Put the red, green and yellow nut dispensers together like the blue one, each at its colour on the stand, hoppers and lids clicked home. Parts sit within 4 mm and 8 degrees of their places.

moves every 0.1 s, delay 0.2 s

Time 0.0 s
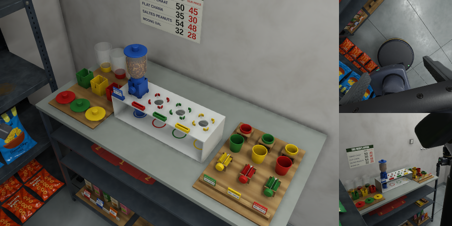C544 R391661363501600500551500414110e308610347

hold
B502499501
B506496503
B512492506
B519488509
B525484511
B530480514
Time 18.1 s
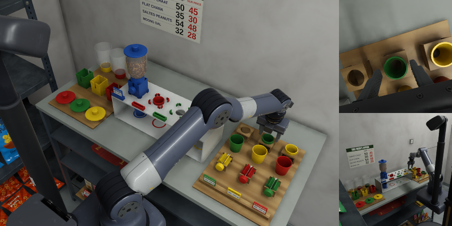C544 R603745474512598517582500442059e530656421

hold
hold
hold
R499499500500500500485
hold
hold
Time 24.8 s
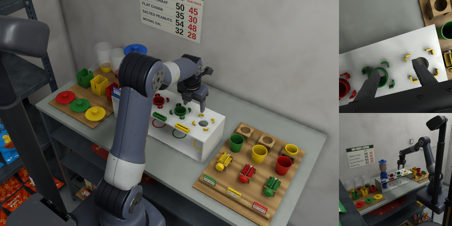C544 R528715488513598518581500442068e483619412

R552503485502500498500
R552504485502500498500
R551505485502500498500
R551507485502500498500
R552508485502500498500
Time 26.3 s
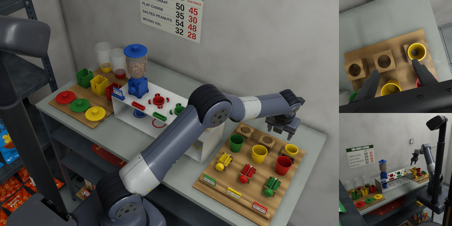C544 R610730464519594528582500442068e528646411

R516519495
R506512498
R501504499
R499500499
hold
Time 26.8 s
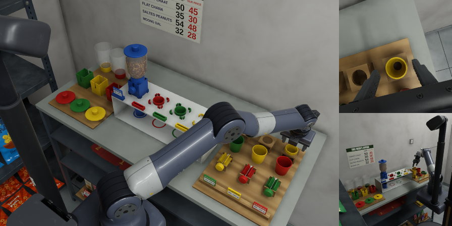C544 R624741460520594529582500442068e538660410

hold
hold
R499505500501500500491
R498511501
R498514500
R499512500
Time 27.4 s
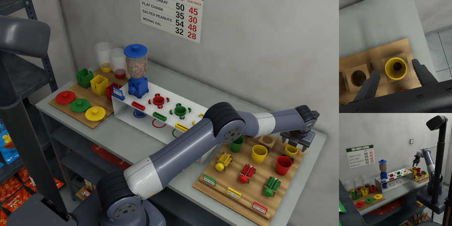C544 R624742460521593529581500442066e538660410

R499508499
hold
hold
hold
R500499500500501500485
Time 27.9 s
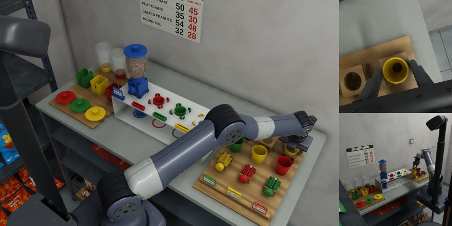C544 R624747460521593530581500442059e539662411

hold
hold
hold
R499498499
R499491499
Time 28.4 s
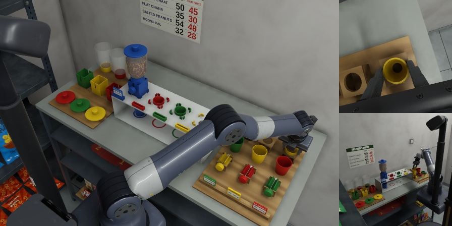C544 R624747460521593529581500441049e539662411

R499483499
R499476499
R497472500
R488468502
R477468503
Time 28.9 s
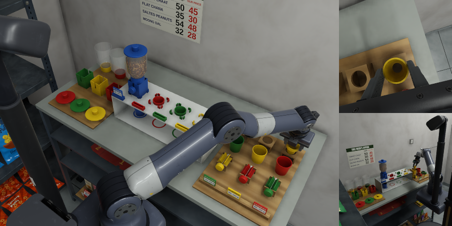C544 R624740460521593529581500441049e538660410

R465467505
R456469506
R451472507
R449474508500499500500
R449477508
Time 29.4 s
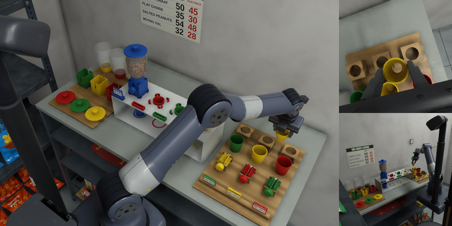C544 R607723463521593530581500441049e526642409

R447479508
R447481507
R446483508
R445485508
R445488508
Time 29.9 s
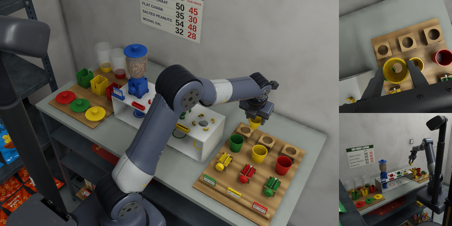C544 R579712468521593530581500442049e505625406

R445491508
R446495508
R445499509
R449504508499500500500
R460510506
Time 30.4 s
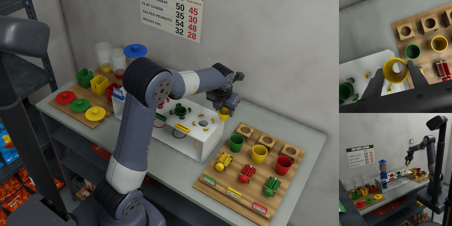C544 R550707473521593530581500442049e486616401

R472515504
R486518502
R496516500
R500510499
hold
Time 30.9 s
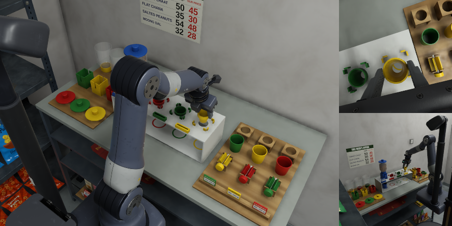C544 R534714476521593529581499442049e480614400

hold
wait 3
R501500500
hold
hold
hold
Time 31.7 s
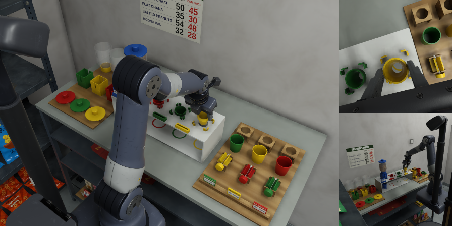C544 R534716477521593529581500442049e480615401

R501506500
R502513501
R501517500
R500515499
R500512499
R500509499
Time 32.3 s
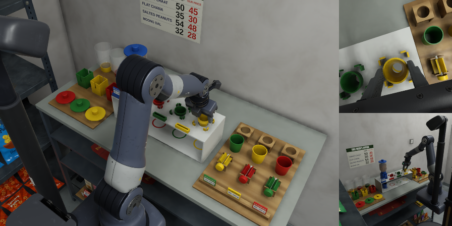C544 R534721477521593529581500442049e482616404

hold
R500501499
hold
hold
R500500500500500500527
hold
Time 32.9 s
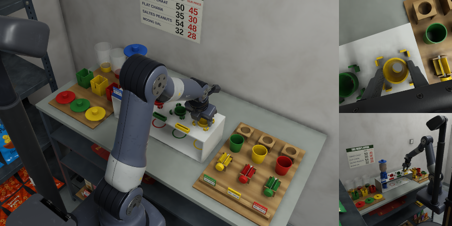C544 R534725477521593529581500442049e484617406

hold
hold
hold
hold
R500496499
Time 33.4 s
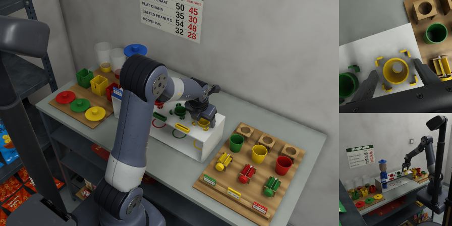C544 R534725477521593529581500442076e484617406

R500489499
R495481498
R487476496
R474479492499500501500
R462485489498500501500
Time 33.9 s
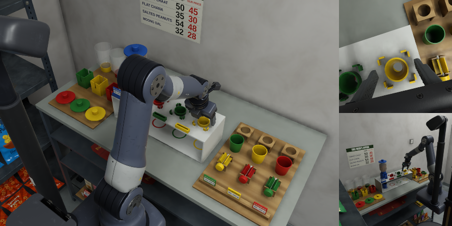C544 R534720477521593529581500442076e482616404

R453493488498500501500
R450500487498500502500
R452504488498500502500
R455504488
R463503490499500501500
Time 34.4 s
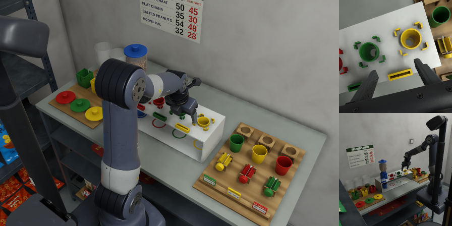C544 R513714472520594527581500442076e471611393

R474501493
R485500496
R494499498
hold
hold
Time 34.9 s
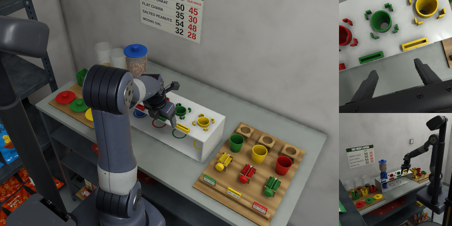C544 R495715468519595525581500442076e466610387

hold
B500504500
B499514500
B498529500
B498543499
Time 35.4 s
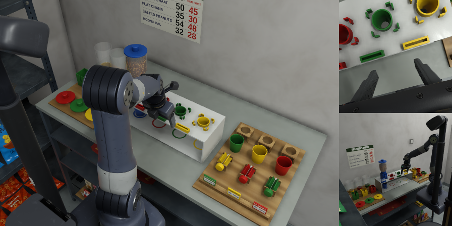C544 R494715468518595525581500442076e465610387

B497552499
B497558499
B497558499
B497554499
B497546499
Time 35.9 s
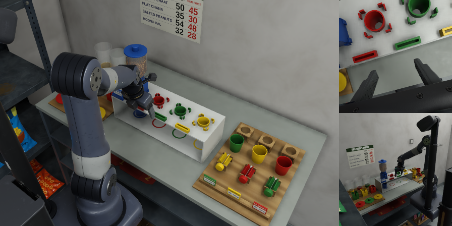C544 R472715482518595525581500441076e446610399

B498535499
B499520500
hold
hold
hold
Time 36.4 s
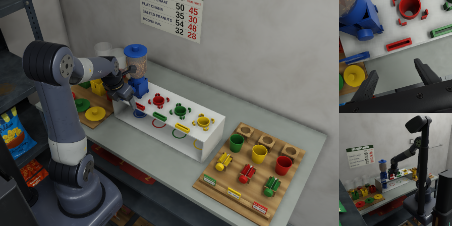C544 R456715492518595525581500441076e427610411

hold
hold
hold
hold
R497500506
R493500513
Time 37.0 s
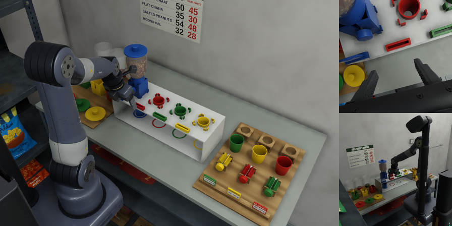C544 R457715492518595525581500441076e427610411

R487496522
R482491529
R477486535
R474485538
R474486542499500501500
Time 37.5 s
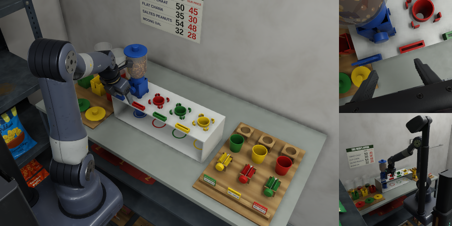C544 R452714501518595525581500441076e428611417

R477490544
R481497546
R485505546
R490516545
R495524542500499501500
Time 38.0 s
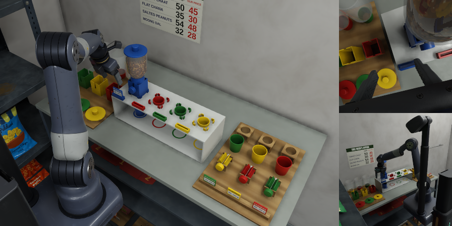C544 R439708524518596523581499441076e426616434

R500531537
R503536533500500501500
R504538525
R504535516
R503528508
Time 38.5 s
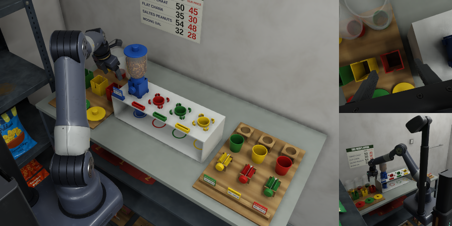C544 R436722546517596522581500441076e426628457

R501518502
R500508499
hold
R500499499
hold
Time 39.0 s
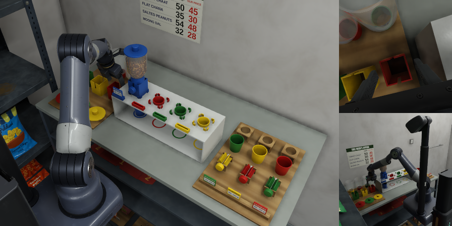C544 R437736551516596522581500441076e426635465

R501499500
R504498505
R507496510
R510490516
R512482518500499500500
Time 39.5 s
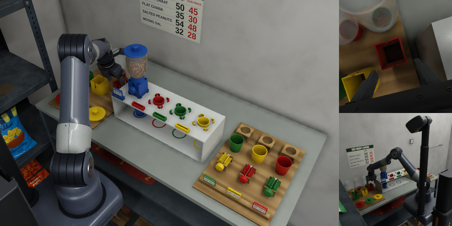C544 R438735552516596523581500441076e427636466

R509475512
R503473503
R496477493
R491484485
R490496481500499500500
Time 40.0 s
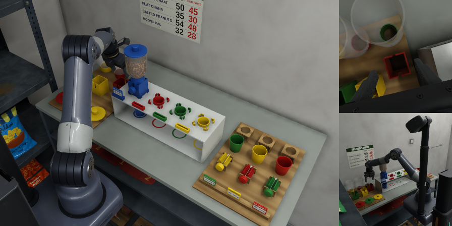C544 R442726559516596523582500442076e429637467

R491508481
R495519488
R499524498
R506525509
R511521516500499500500
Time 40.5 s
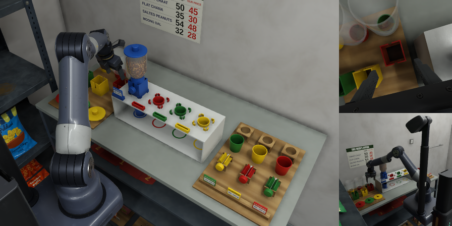C544 R438726552516596523582500443076e426632462

R511513517
R509505513
R505500507
hold
hold
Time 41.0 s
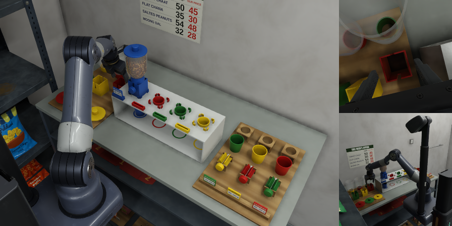C544 R442736559516596523583500444076e429641470

hold
hold
R500504499
R500510499
R501516499500501501500
R501519499
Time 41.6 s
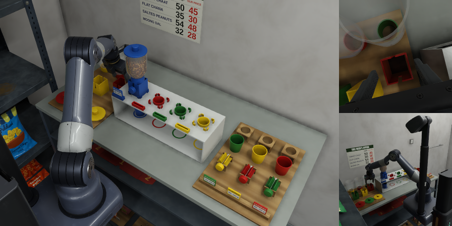C544 R442737560516596523583500444076e429641471

R500519498
R500513499
R500505499
hold
R500499498
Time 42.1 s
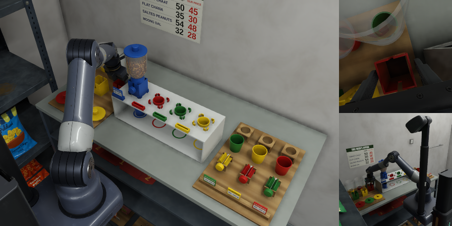C544 R442746560515596522582500443076e429645474

hold
R500499499500500500477
hold
hold
hold
hold
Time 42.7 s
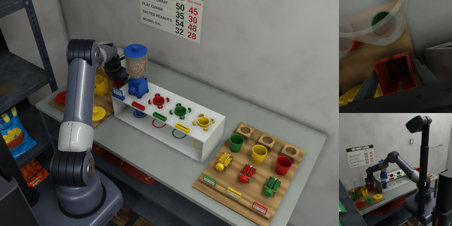C544 R442746560515596522582500443065e429645474

hold
R501497499
R501491498
R500481498
R497469495
R494457491
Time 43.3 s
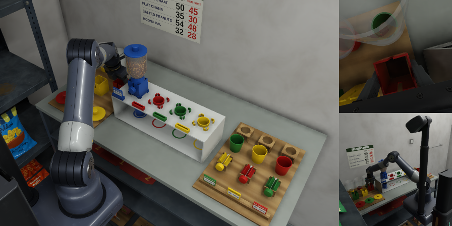C544 R442744560515596522582500443059e429645473

R491452484
R490451477
R490452472
R491454468
R494456464
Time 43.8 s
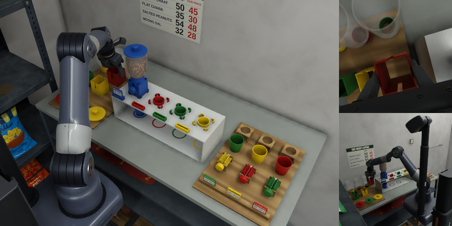C544 R438721552515596523582501443059e427633462

R497459461
R501462458
R505465455
R511469454500501500500
R516472453
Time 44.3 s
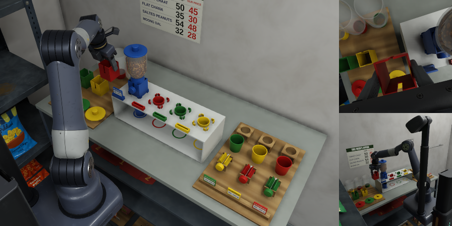C544 R436699532515596523582501443059e425618440

R522475453
R527480454
R534487458
R541492462
R546500471
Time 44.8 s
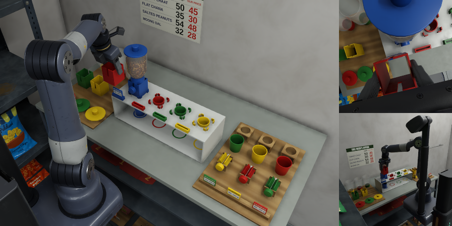C544 R446686507515596523582501443059e426611414

R549507479
R550515491499501499500
R550522501
R545528513
R539531521
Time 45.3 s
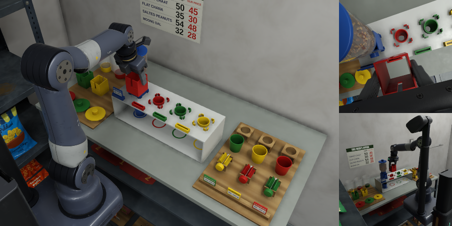C544 R472689496516596522581500442059e427610407

R530534526
R521533525
R511527517
R505520509
R501510503
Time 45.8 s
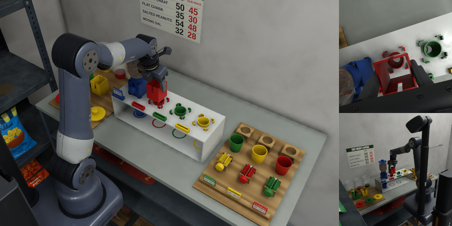C544 R489706507516596522581500442059e439614426

hold
hold
R500500499
R500502500
R501503501
R501504501
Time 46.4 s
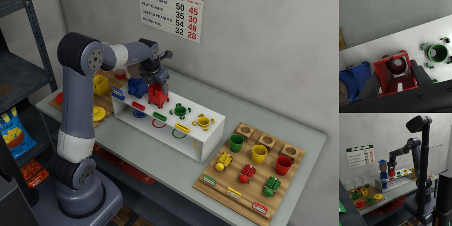C544 R489710508516596522581500442059e441616430

R500505500
R500505499
R500505499501499500500
R500505499
R500504499500500500500
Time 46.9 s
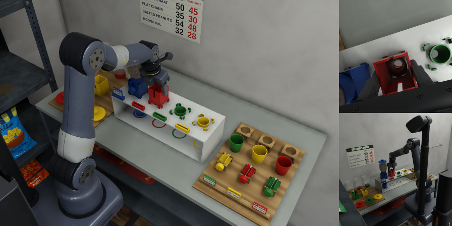C544 R489713509516596522581500442059e442616431

R500503499
hold
hold
R500499499
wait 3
R500500499500500500519
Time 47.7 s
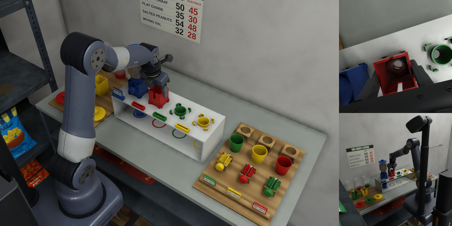C544 R489715509516596523582500442059e442617432

hold
hold
hold
hold
hold
R500496499
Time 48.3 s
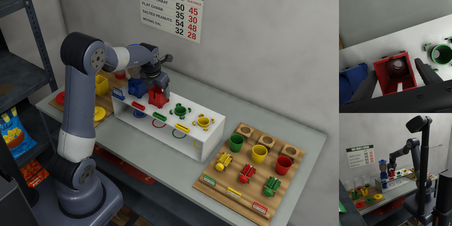C544 R489715509516596522582500442078e442617432

R500489499
R499481498
R497476495
R491475489
R479477480
R466483476
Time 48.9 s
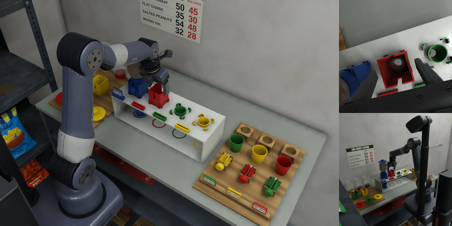C544 R489708508516596522582500442078e440615428

R455489480501500500500
R449493489501500499500
R447498501501500499500
R447501511
R450504520501500500500
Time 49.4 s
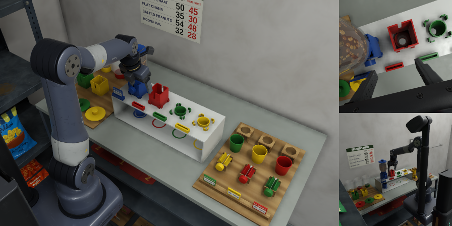C544 R469700499517596524582500442078e429611413

R453506526
R455508531501500500500
R457509535502500499500
R461509537
R462510540
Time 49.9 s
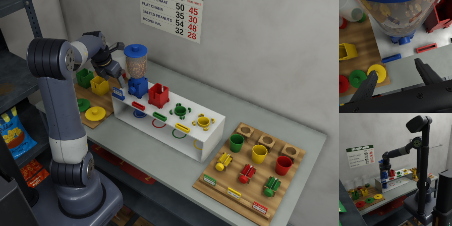C544 R442702511519595525581499442078e426611419

R464511542502500500500
R466512543
R469513542
R470514544502500499500
R472515544
